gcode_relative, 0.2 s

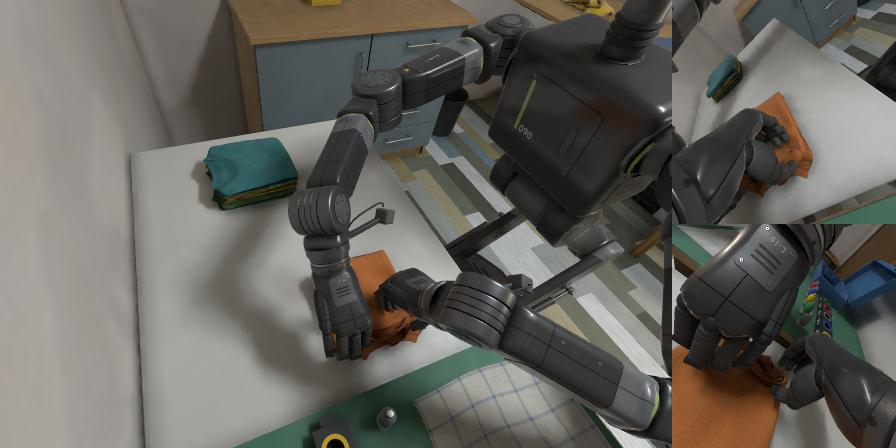R 567 158 802, 0 5 -100, 1 100 5, 31, tips 15 24 124, 21 70 125, 4 69 125, -12 70 122, -28 72 109. L 452 163 799, 0 6 -100, 1 100 6, 31, tips 15 -24 124, 21 -70 125, 4 -70 125, -12 -70 121, -28 -72 109. Base. Camera 714 350 1364, -30 -57 -77, -92 38 7

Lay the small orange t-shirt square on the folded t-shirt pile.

T1 G91 G1 X-0.8 Y6.4 Z0.5 A2.9 B-0.1 C0.0 S29.8
T1 M100 (thumb) -0.1 1.1 0.0
T2 G91 G1 X-0.1 Y4.6 Z0.6 A3.4 B0.1 C0.0 S30.1
